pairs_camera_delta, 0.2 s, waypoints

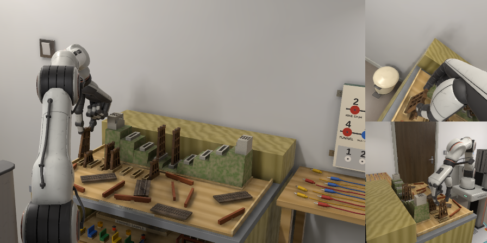R -353 22 1852, -13 97 20, 44 -13 89, 22, tips 21 36 176, 21 97 178, 9 62 91, -14 59 81, -31 58 74. Base. Camera 1597, 3 -95 -30

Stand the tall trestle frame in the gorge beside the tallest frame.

position x=+0 y=-3 z=-2 grip=-15 thumb thumb_x=+1 thumb_y=+20 thumb_z=-5 index index_x=+3 index_y=-20 index_z=-5 middle middle_x=+0 middle_y=+1 middle_z=-2 ring ring_x=-1 ring_y=+0 ring_z=-1 little little_x=+0 little_y=+0 little_z=-1 | base forward=+0 left=+0 turn_left=+0.0
